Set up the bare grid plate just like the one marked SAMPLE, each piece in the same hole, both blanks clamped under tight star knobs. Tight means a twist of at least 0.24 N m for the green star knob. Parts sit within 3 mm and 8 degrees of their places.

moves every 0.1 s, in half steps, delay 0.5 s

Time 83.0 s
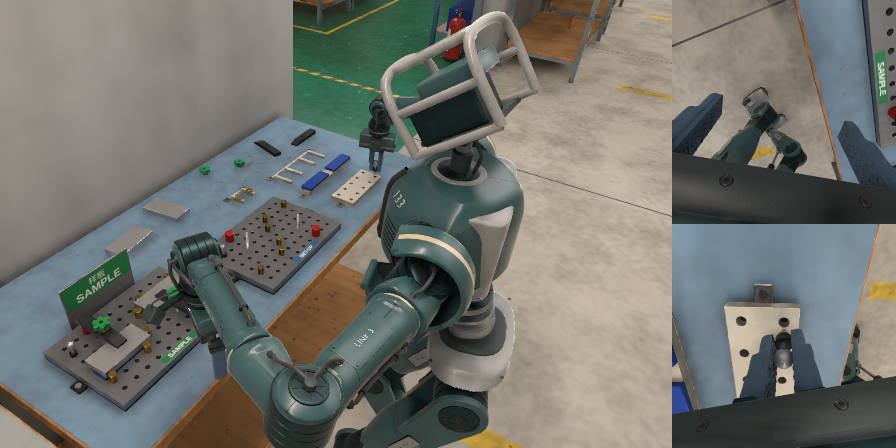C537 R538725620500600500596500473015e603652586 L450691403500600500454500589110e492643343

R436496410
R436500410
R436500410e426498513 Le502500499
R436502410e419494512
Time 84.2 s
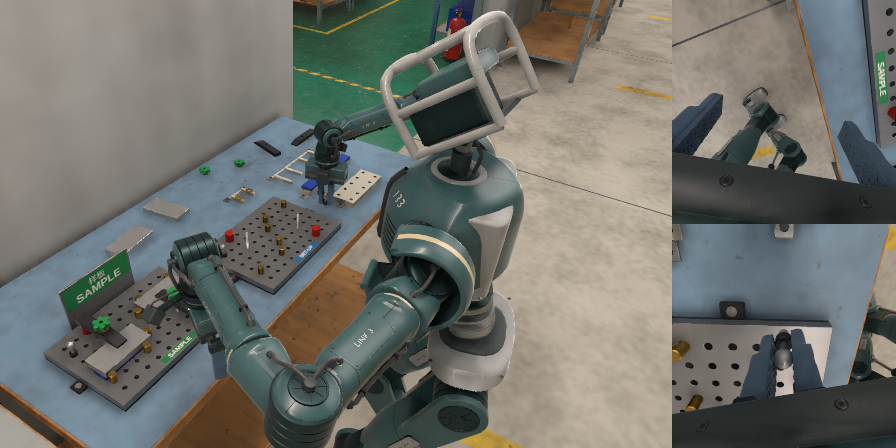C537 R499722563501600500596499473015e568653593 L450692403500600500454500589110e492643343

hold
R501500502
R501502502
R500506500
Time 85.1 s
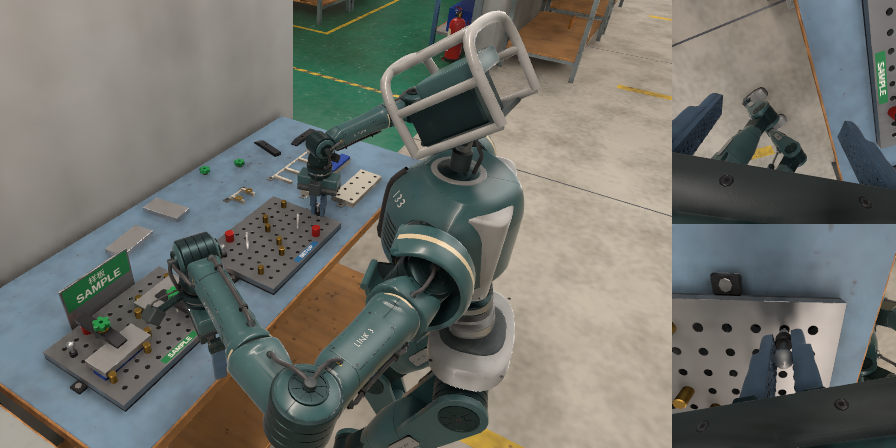C537 R495726558501600499596499473015e560655592 L450691403500600500454500589110e492643343

R500510500
R500510500
R500510500
R500510500
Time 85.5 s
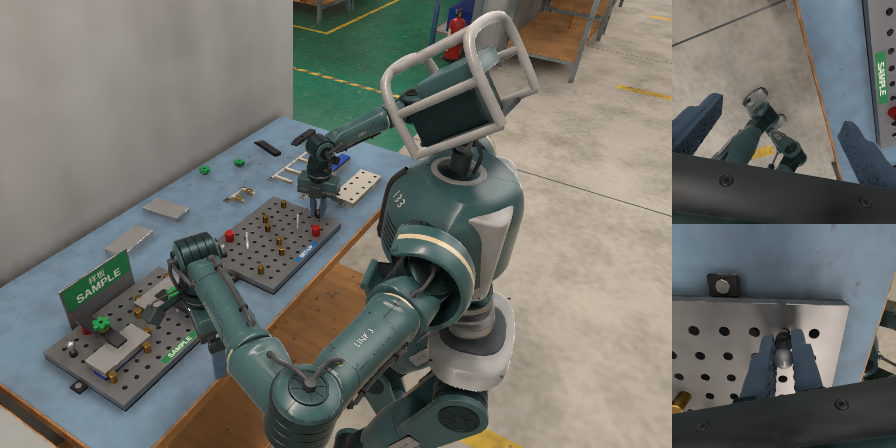C537 R495728558501600499596499473015e559656592 L450692403500600500454500589110e492643343

hold
R500502500
hold
hold
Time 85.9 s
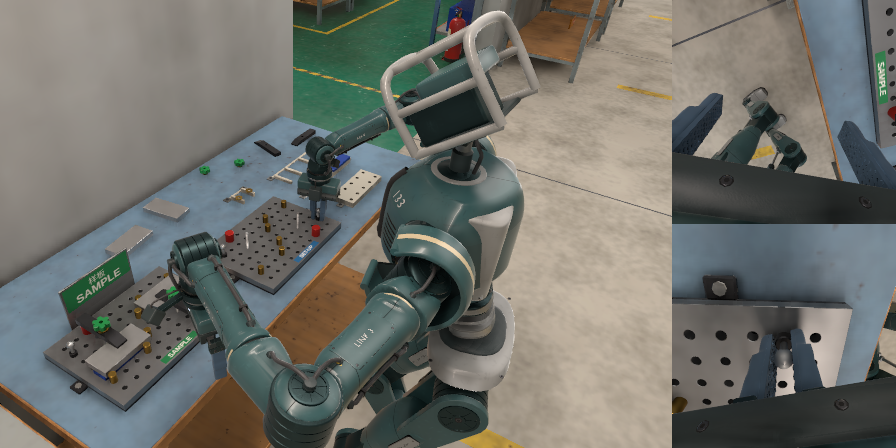C537 R495730558501600500596499473015e559656592 L450692403500600500454500589110e492643343

R500502500500500500533
R500498500
R500488500
R500474500
R500462500
R499454504
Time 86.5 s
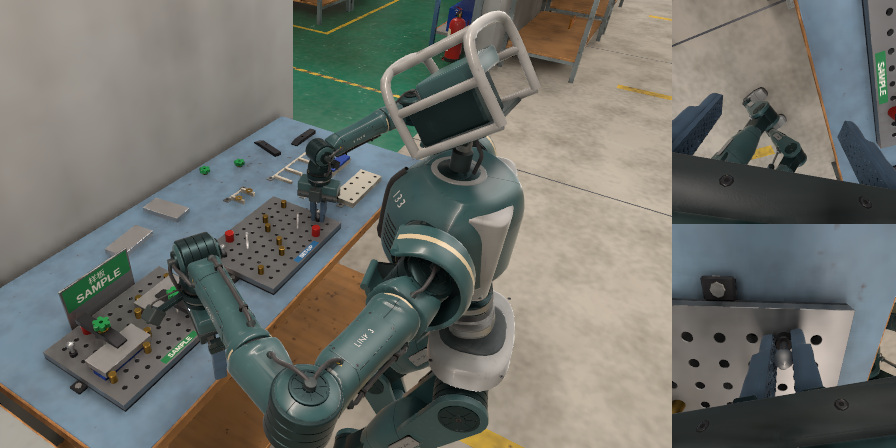C537 R495731558501600500596499473015e559657592 L450692403500600500454500589110e492643343

R498458535500504500500e514478504
R494466568500510500500
R494482591499514498500
R494498602499514498500
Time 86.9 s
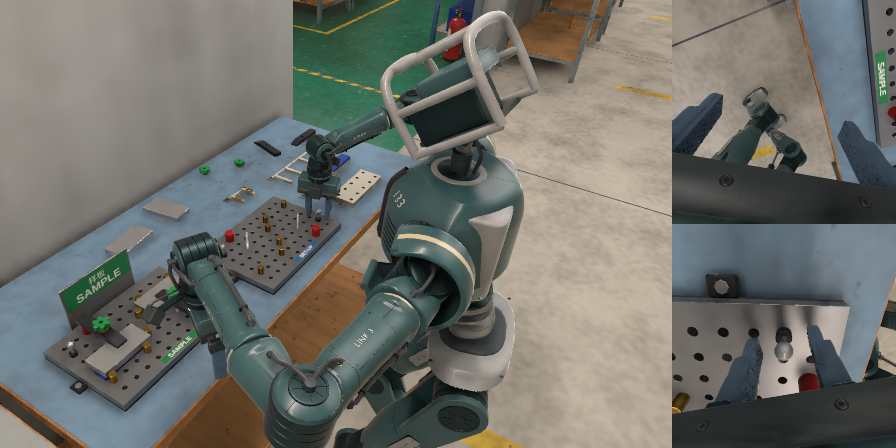C537 R495728558501600499596499473047e559656592 L450692403500600500454500589110e492643343

R493508606500516500500
R493514606500516500500
R495520606500514500500
R494524604503514501500
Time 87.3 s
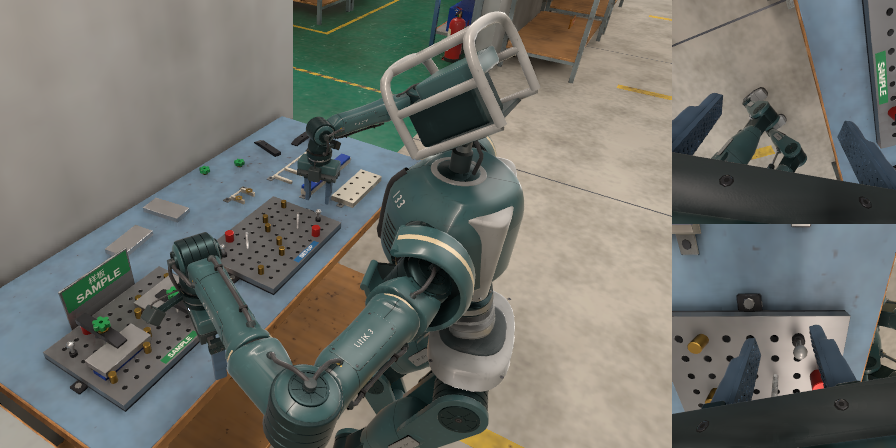C537 R494719568501600499595499468048e563652592 L450692403500600500454500589110e492643343

R493532594503514501500
R493538577502510499500
R497540546502506499500
R496536514
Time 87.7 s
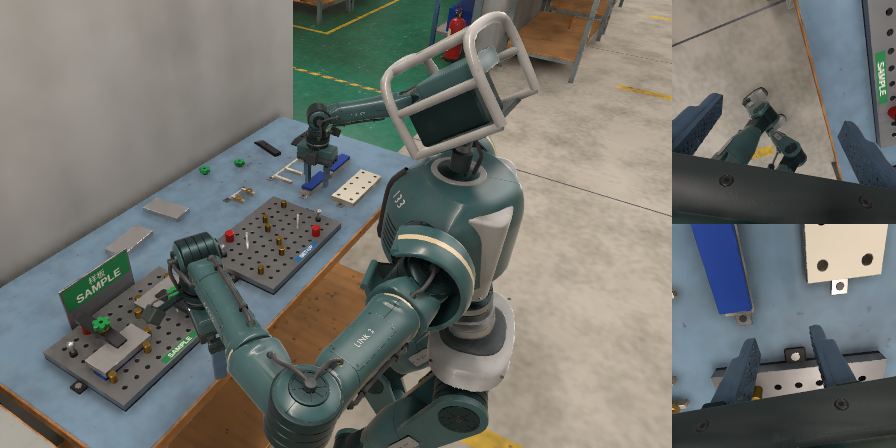C537 R493721591501600498590498457048e566653593 L450691403500600500454500589110e492643343

R498522501
hold
hold
hold
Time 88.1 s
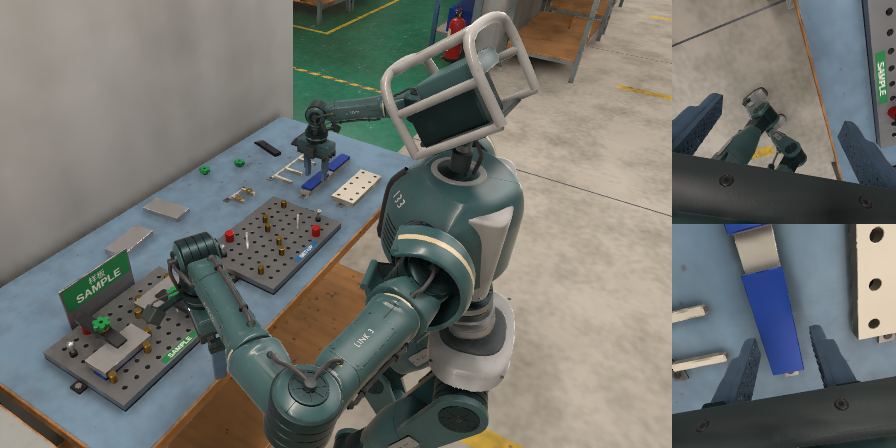C537 R492729610501600499586498449048e562655592 L450691403500600500454500589110e492643343

R500500500500500500460
R500500500500500500460
R499500498500500500460
R499500498500500500464
hold
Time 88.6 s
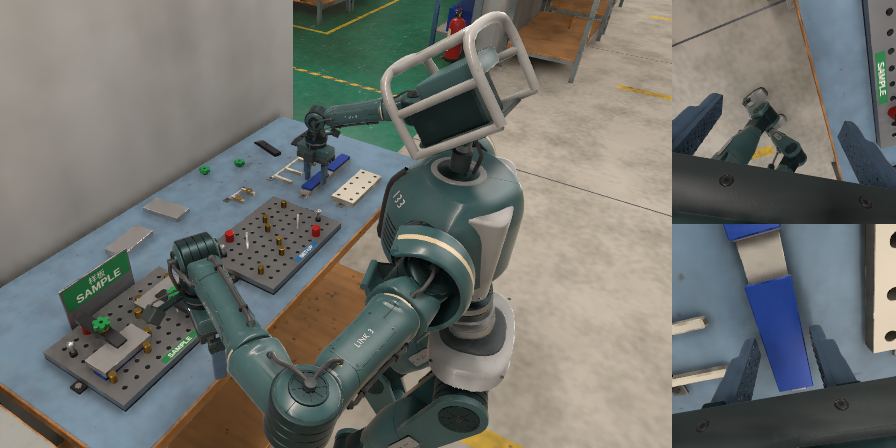C537 R492732611501600499586499449048e561657592 L450692403500600500454500589110e492643343

hold
R500494500
R502486499
R500476500
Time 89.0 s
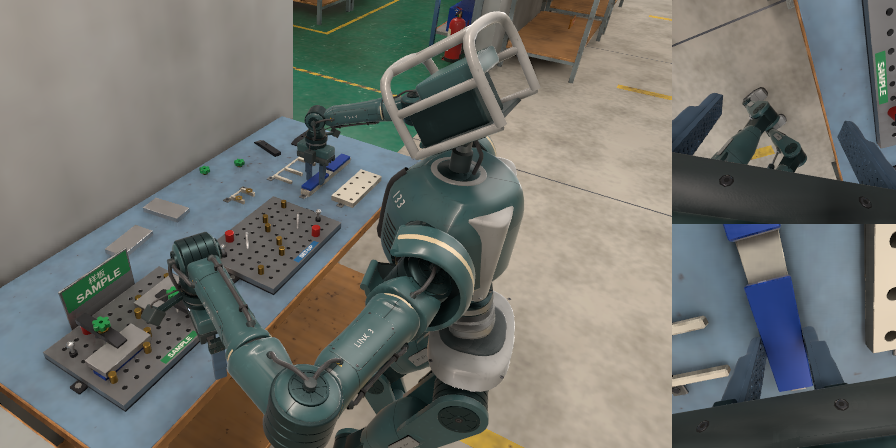C537 R492732610501600499586499449036e561657592 L450692403500600500454500589110e492643343

R500470500
R495462485e503484501
R487454458e503480501
R478454431e494484500
R472462415e487486500
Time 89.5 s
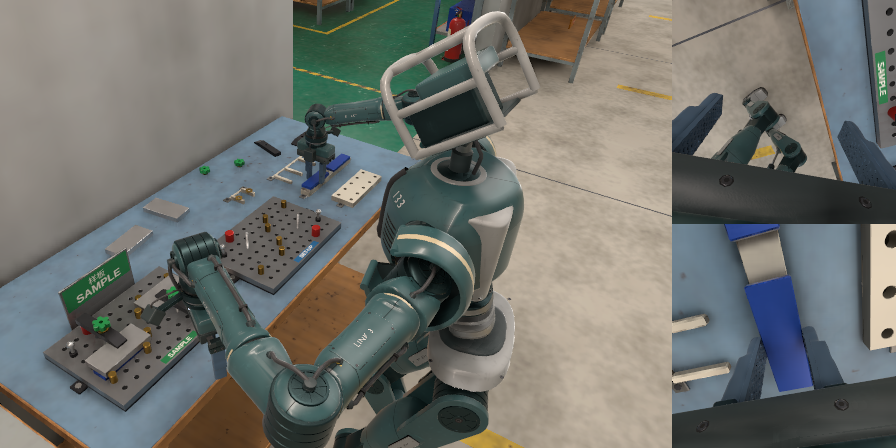C537 R492731610501600499586499449036e561657592 L450692403500600500454500589110e492643343

R469470407
R468474405
R468478403
R468482403
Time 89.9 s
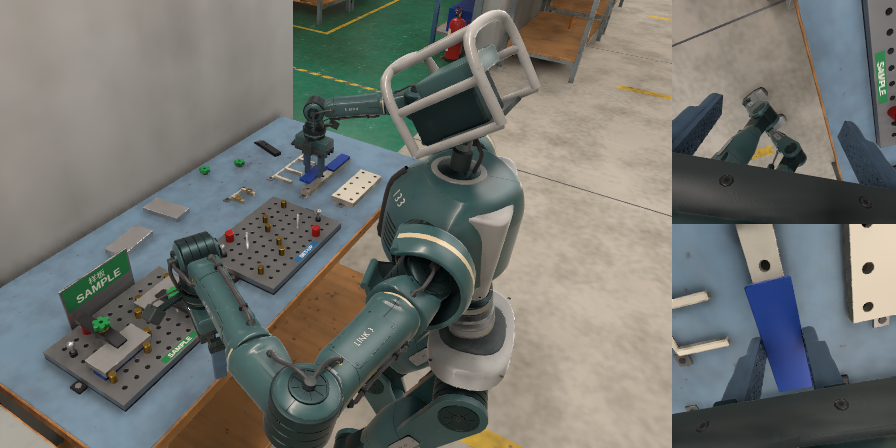C537 R490722604501600500586499449036e562653592 L450692403500600500454500589110e492643343

R467484401
R468486403
R467490401
R467492401e441494476
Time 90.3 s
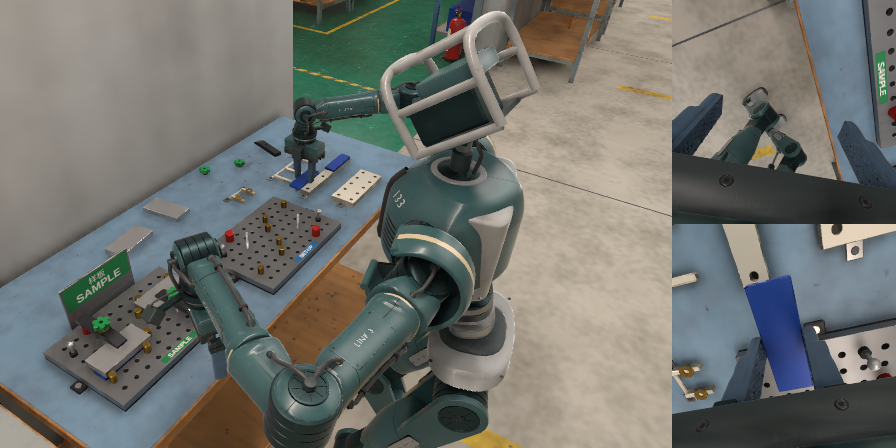C537 R483715584501600500586499449036e557651591 L450691403500600500454500589110e492643343

R469494401e439490471 Le500498500
R470498403e437494467
R467502401e435498461
R467506401
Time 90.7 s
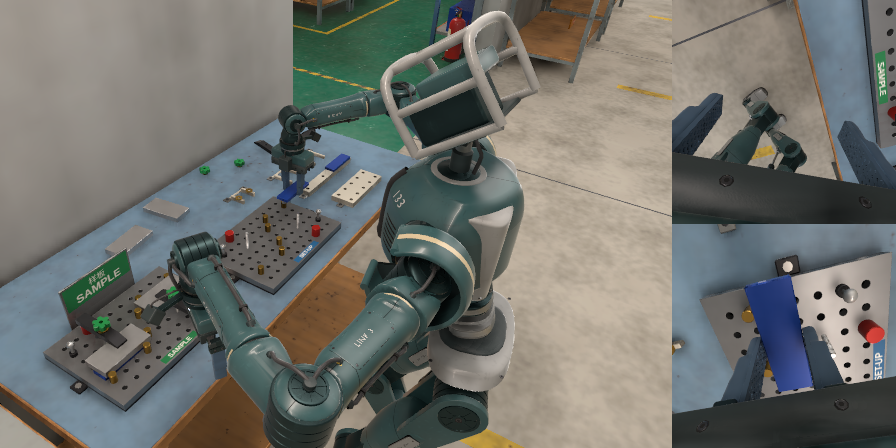C537 R476712562501600500586499449036e547650589 L450691403500600500454500589110e492643343

R468516403
R469526407
R474540420
R481558441
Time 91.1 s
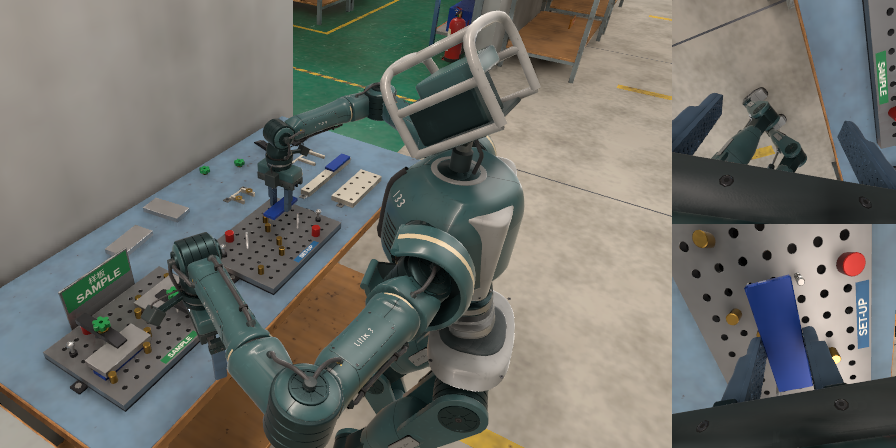C537 R469712541501600500586499449036e533649582 L450692403500600500454500589110e492643343

R490556465
R495534487
R499512498
hold
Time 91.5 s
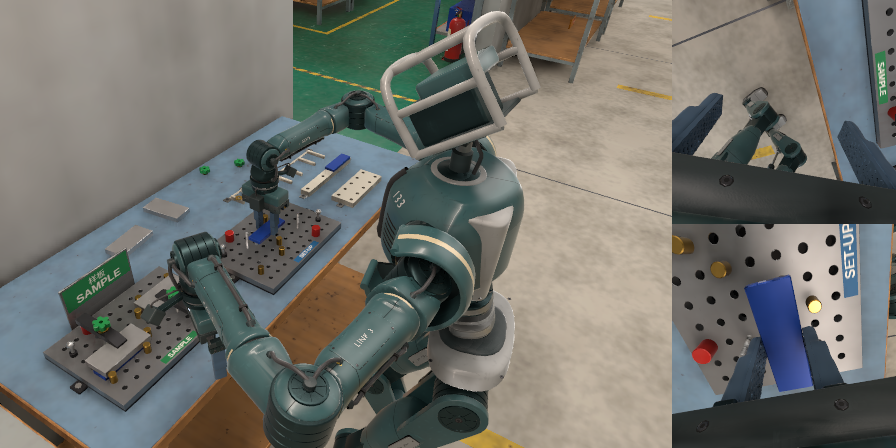C537 R462716520502600500586498449036e518651571 L450691403500600500454500589110e492643343

R500500500
hold
hold
R500500500
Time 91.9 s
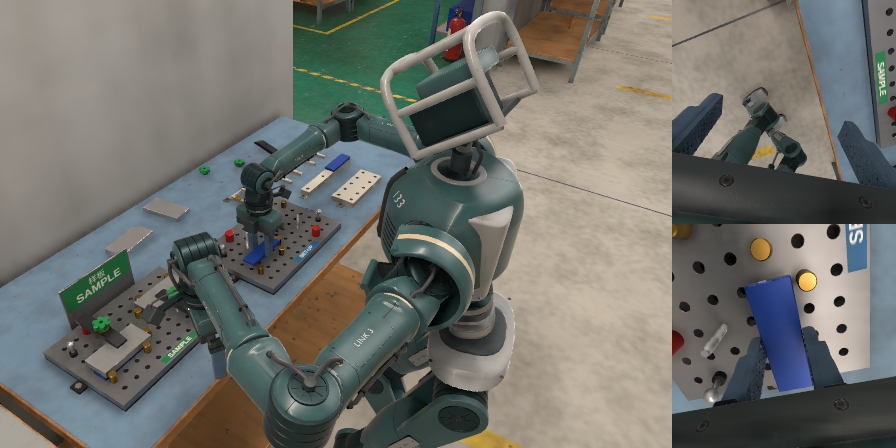C537 R460726513501600500586499449036e512657565 L450692403500600500454500589110e492643343

R500502500
R500504500
R500508500
R500510500
R501508502
R501508502
R500508500
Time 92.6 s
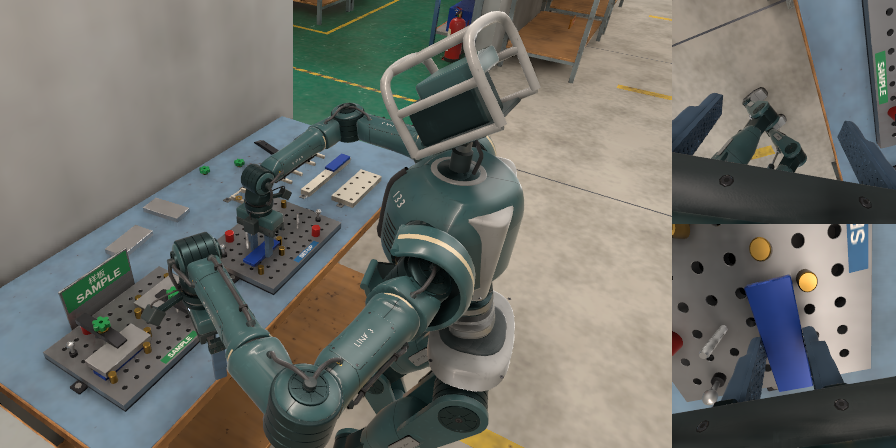C537 R460726513501600499586499449036e512657565 L450692403500600500454500589110e492643343

R500510500
R500510500
R500508500
R500508500
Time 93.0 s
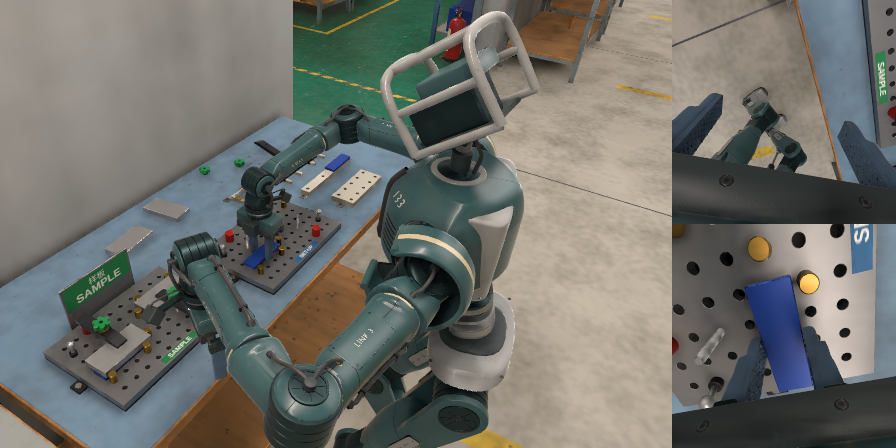C537 R460728513501600499586499449036e512658564 L450692403500600500454500589110e492643343

R500506500
hold
hold
R500502500500500500512
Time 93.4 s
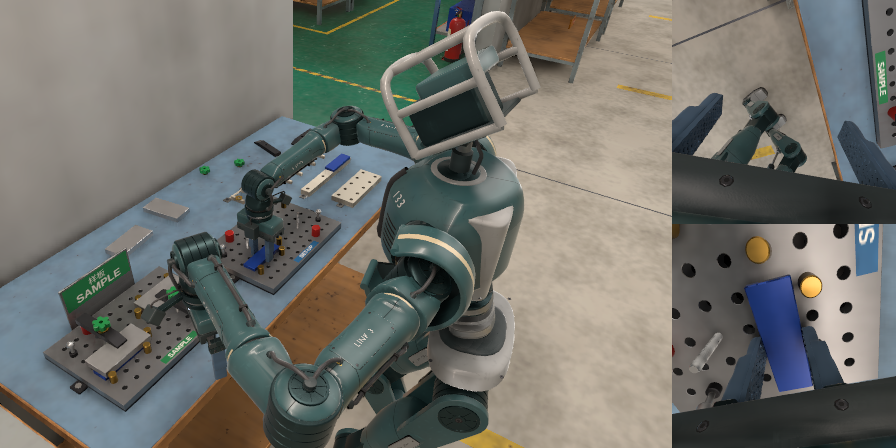C537 R460730513501600499586499449036e512659564 L450692403500600500454500589110e492643343

R500500500
R500492500
R501480504
R509458525
R520444550
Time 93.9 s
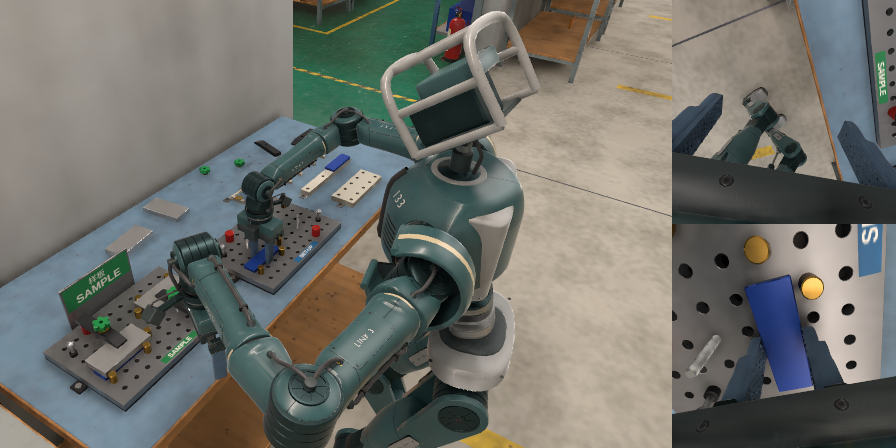C537 R460731513501600499586499449036e512660564 L450692403500600500454500589110e492643343

R529448575
R535462592
R539474599
R540482600500500500500e574486552
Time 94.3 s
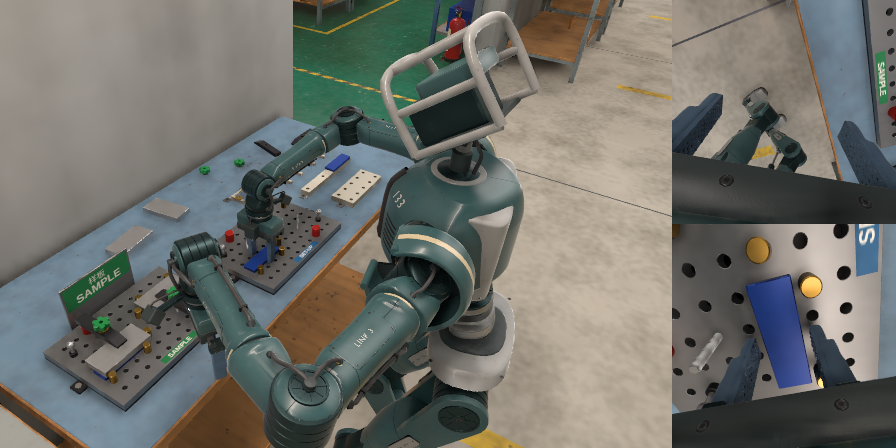C537 R460729514501600499586499449048e512659565 L450692403500600500454500589110e492643343

R541488602e576488545
R541492602e577494538
R539496603e573494531
R539496603
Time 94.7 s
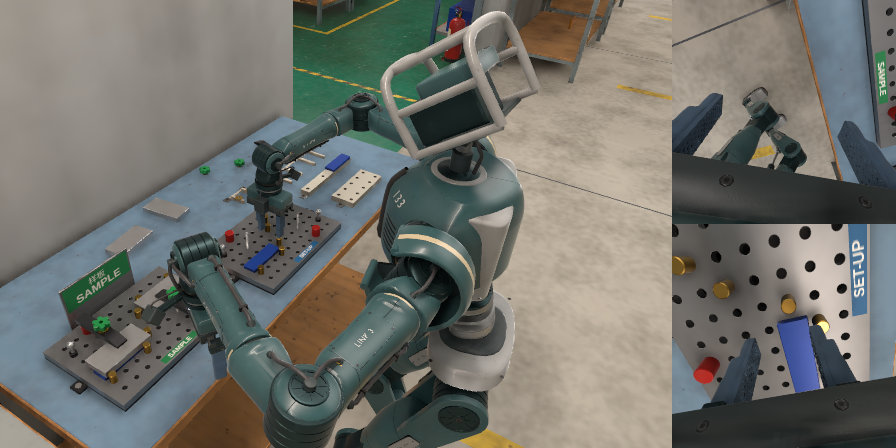C537 R466719529501600499586499449048e523653576 L450692403500600500454500589110e492643343

R541498602
R541500602
R541502602
R541504602
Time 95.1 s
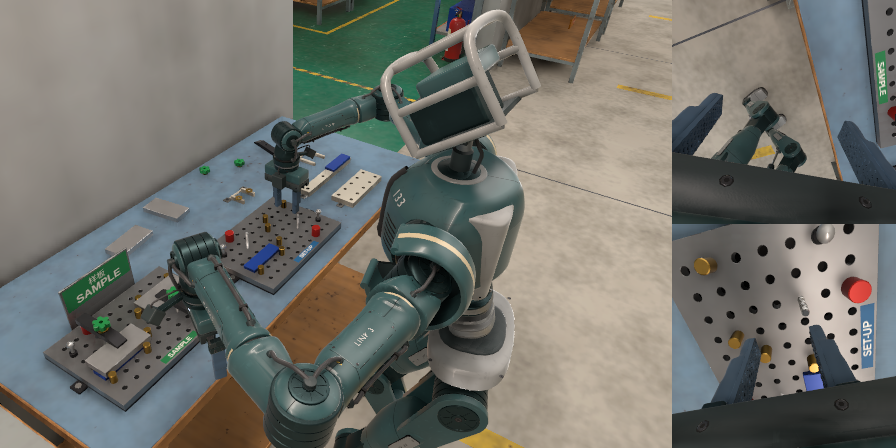C537 R475716551500600499586499449048e540651586 L450692403500600500454500589110e492643343

R539506603
R539508603
R541510602
R540512600
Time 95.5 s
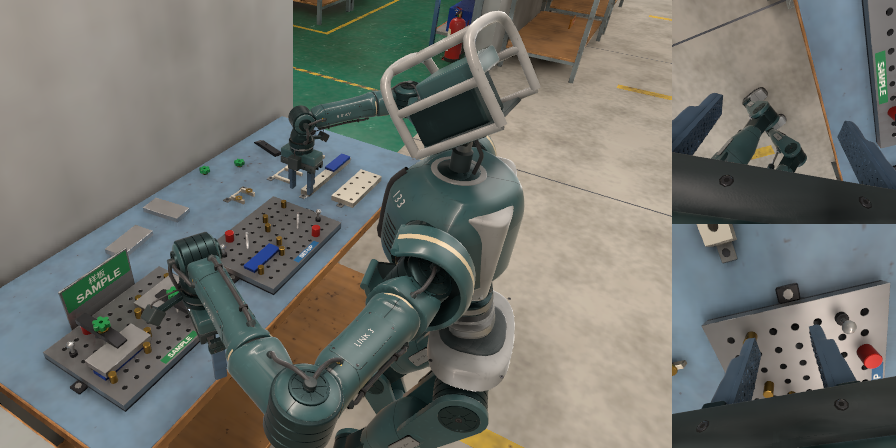C537 R484715574501600499586499449048e556651591 L450691403500600500454500589110e492643343

R540514600
R538516601
R540520600e496500501
R537526597
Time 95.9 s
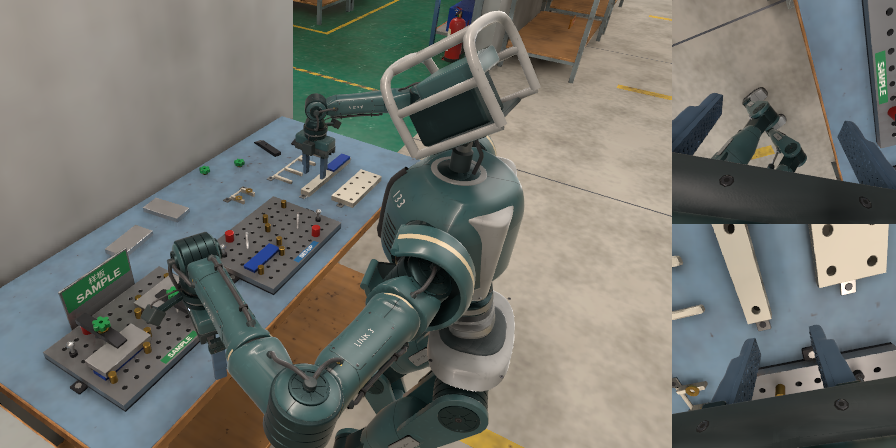C537 R492717597501600499586499449048e566652593 L450692403500600500454500589110e492643343

R533536586
R527546569
R514544540
R504536511
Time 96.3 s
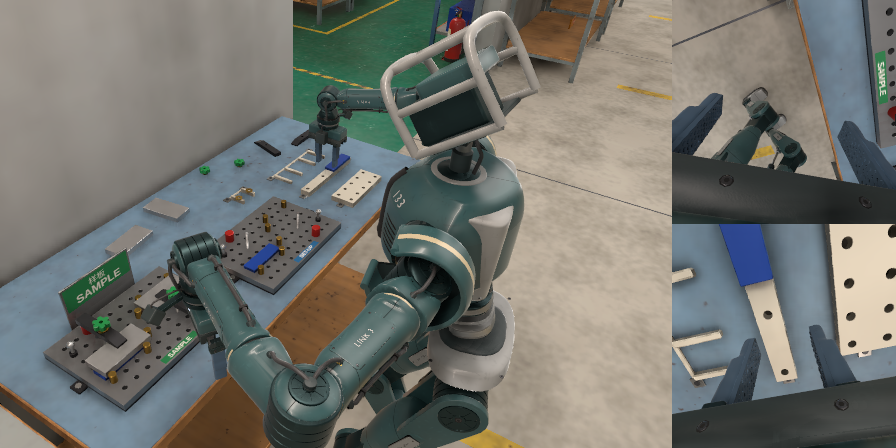C537 R501720619501600499586499449048e570653593 L450692403500600500454500589110e492643343

R500522500
hold
hold
hold
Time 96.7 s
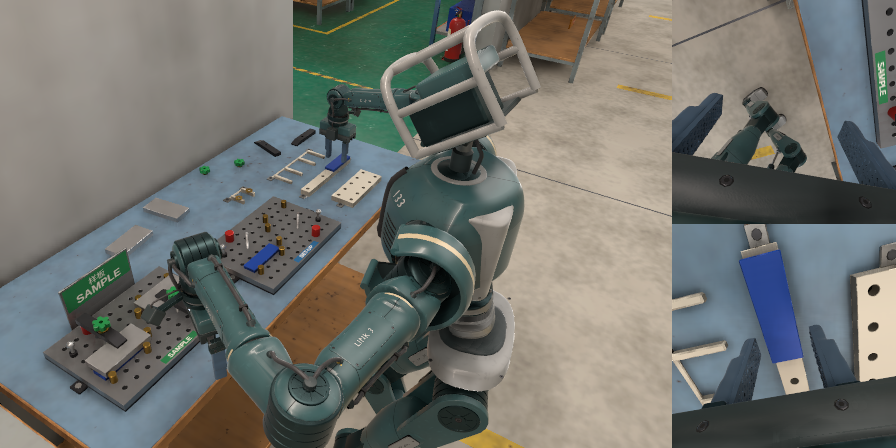C537 R509727638501600499586499449048e565656592 L450692403500600500454500589110e492643343

R500500500500500500460
R500500500500500500460
R500500500500500500460
R499500498500500500463
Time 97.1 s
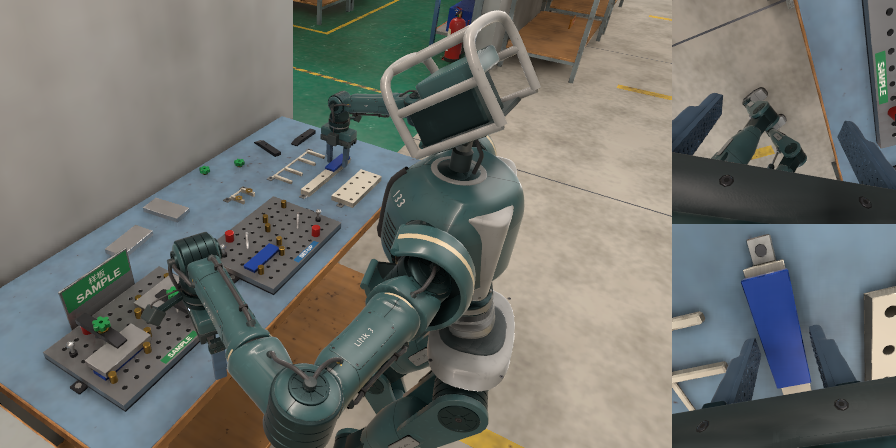C537 R509732639501600499586499449048e563658592 L450692403500600500454500589110e492643343

R499498498
R500490500
R500480500
R500472500
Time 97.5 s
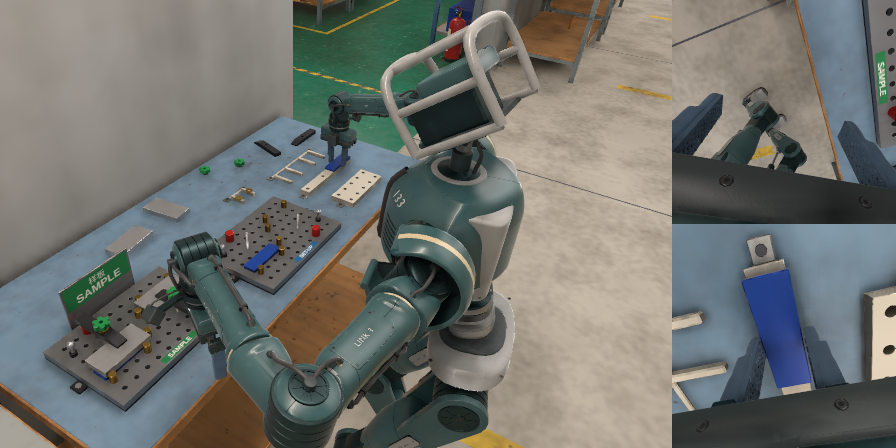C537 R509732640501600499586499449036e563658592 L450692403500600500454500589110e492643343

R496468495
R483462470
R470460439
R460466419
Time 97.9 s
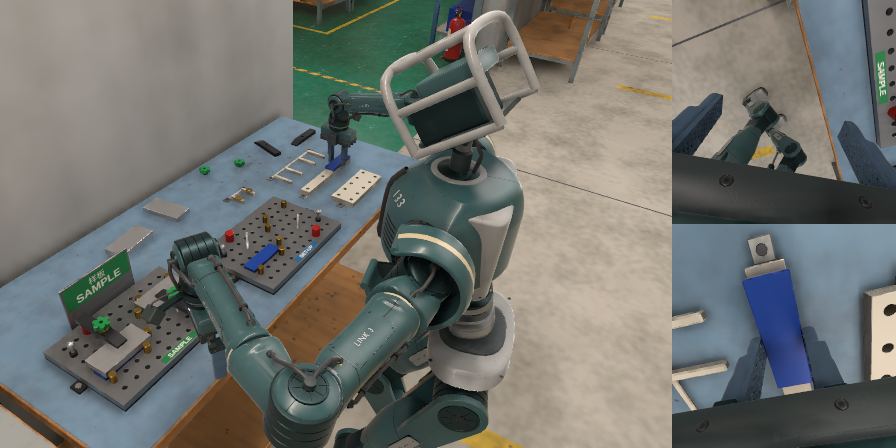C537 R509731639501600499586499449036e563657592 L450692403500600500454500589110e492643343

R456476407
R453484402
R451486403e485490499 Le500502500
R450490401e476490498
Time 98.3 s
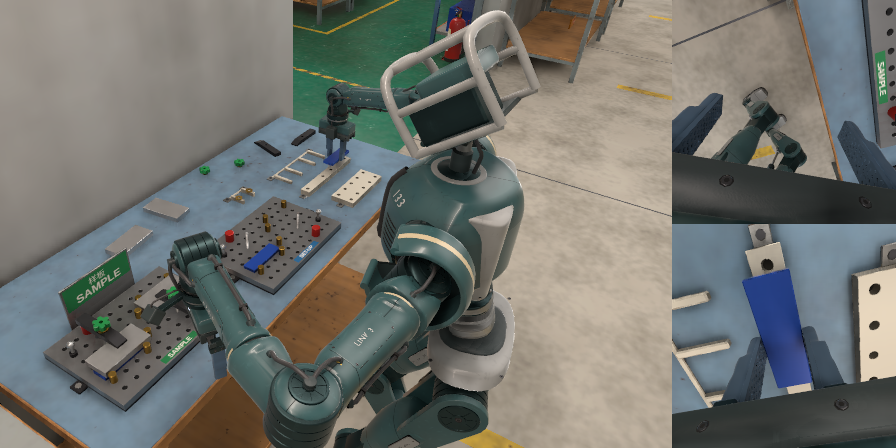C537 R506724635501600500586499449036e566655593 L450691403500600500454500589110e492643343

R452492400e470494498
R453494402e463498496
R453496404e457498494
R453498402e450498490
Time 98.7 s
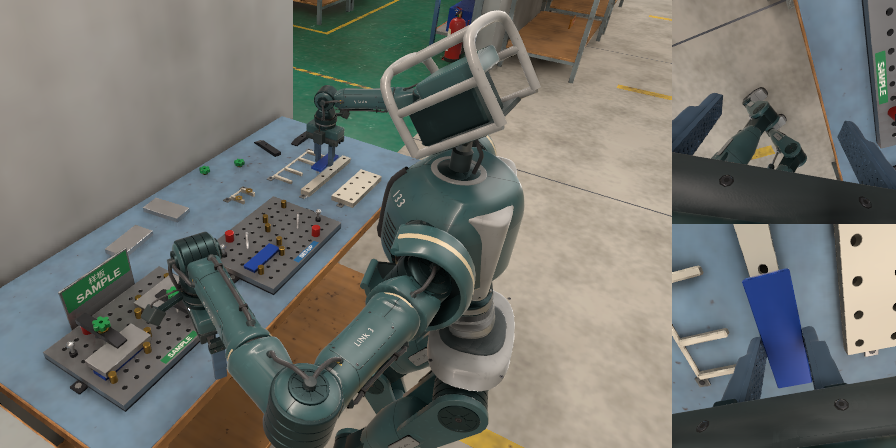C537 R497719614501600500586499449036e568653593 L450691403500600500454500589110e492643343

R452500400e445500488
R452506400e439502483
R453510404e438502480
R458520413
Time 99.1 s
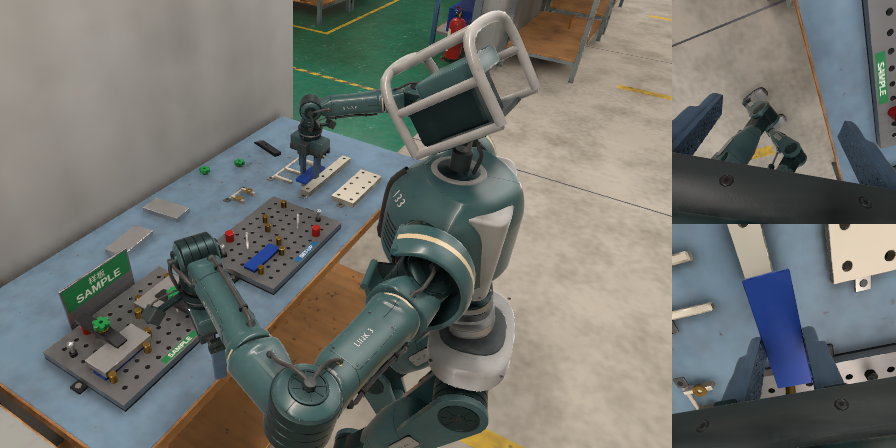C537 R486717593501600500586499449036e561651592 L450692403500600500454500589110e492643343

R466530427
R479532459
R493528487
R500518500
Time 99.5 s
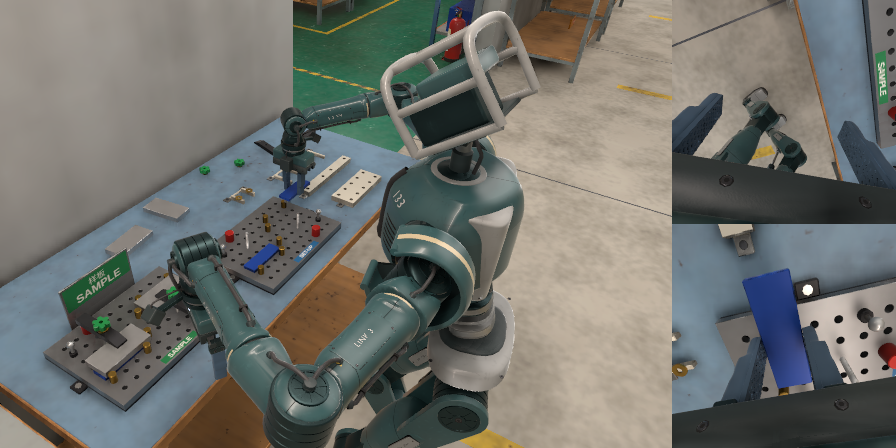C537 R476718571501600500586499449036e549651589 L450692403500600500454500589110e492643343

hold
hold
hold
R500500500
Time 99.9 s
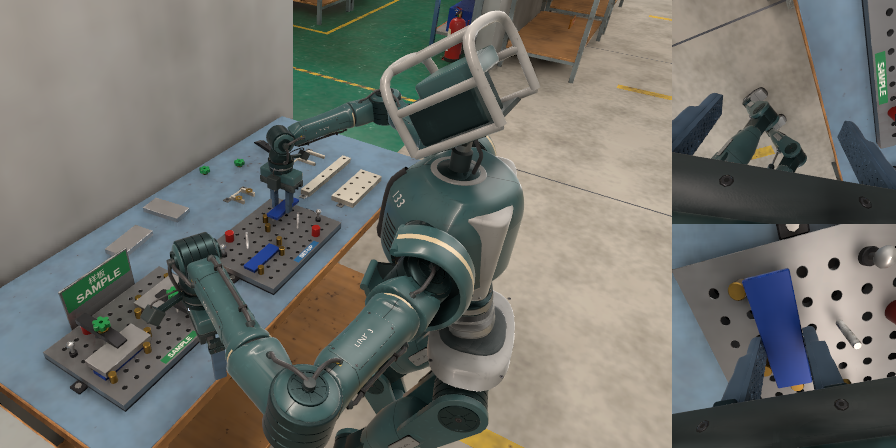C537 R469724558501600499586499449036e538654585 L450692403500600500454500589110e492643343

R500502500
R500504500
R500506500
R500508500
R500510500
R500510500
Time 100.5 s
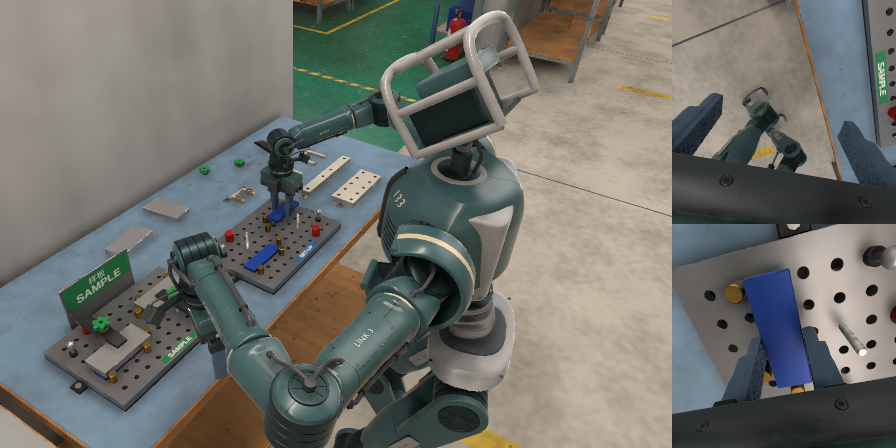C537 R470726558501600499586499449036e538655585 L450692403500600500454500589110e492643343

R500508500
R500508500
R500508500
R500508500
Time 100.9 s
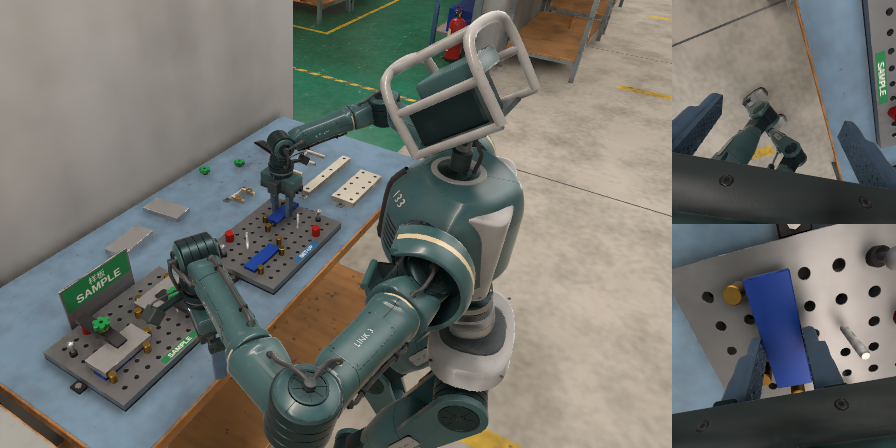C537 R469728558501600499586499449036e537655585 L450692403500600500454500589110e492643343

R500508500
R500506500
hold
R500502500
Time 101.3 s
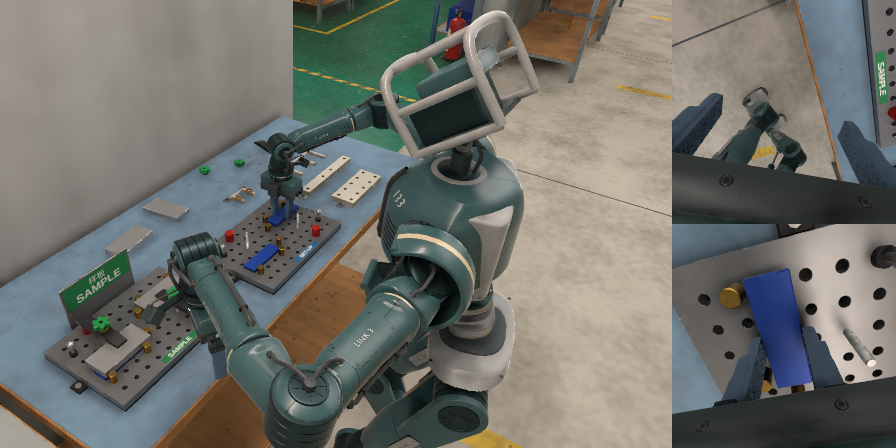C537 R470730558501600499586499449036e537656584 L450692403500600500454500589110e492643343

hold
hold
R500502500500500500510
R500498500
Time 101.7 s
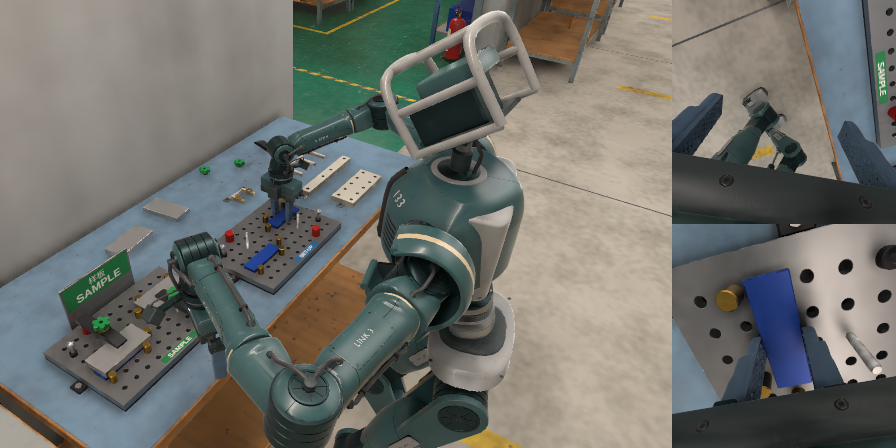C537 R469731558501600499586499449036e537657584 L450691403500600500454500589110e492643343

R500484500
R500464500
R500444500
R500432500
R500440500
R500456500
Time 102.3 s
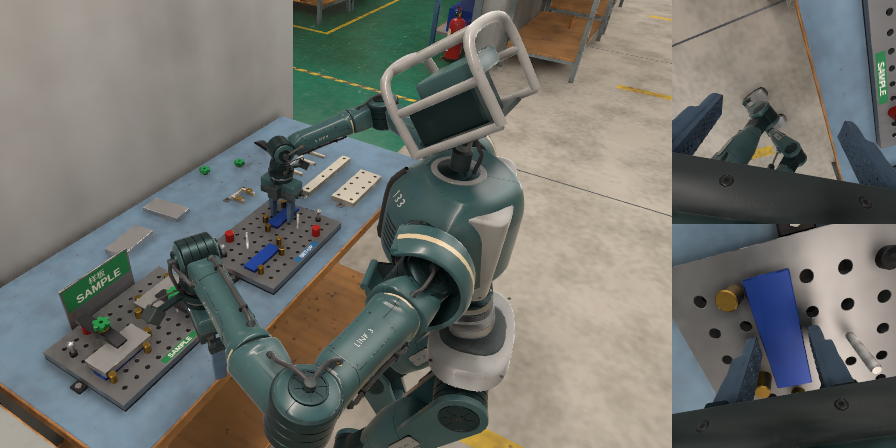C537 R470731558501600499586499449046e537657584 L450692403500600500454500589110e492643343

R500478500
hold
hold
R500500500
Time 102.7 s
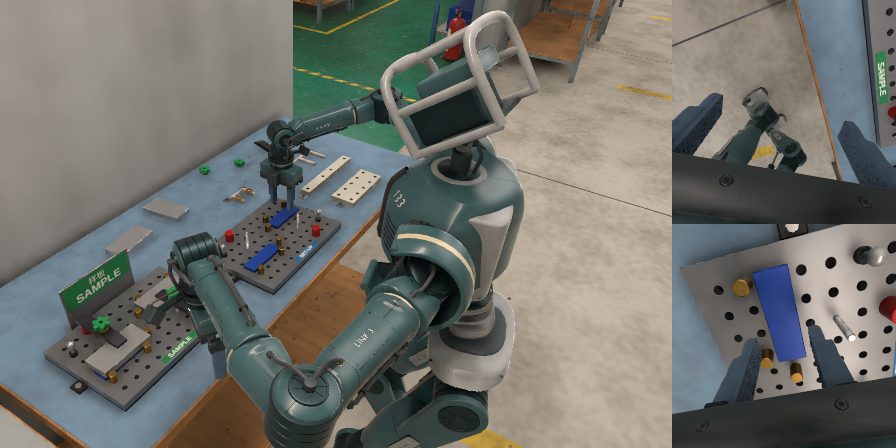C537 R469719559501600499586499449046e538653585 L450692403500600500454500589110e492643343

B499498505
B498495514
B497492523
B496488532
B496485541
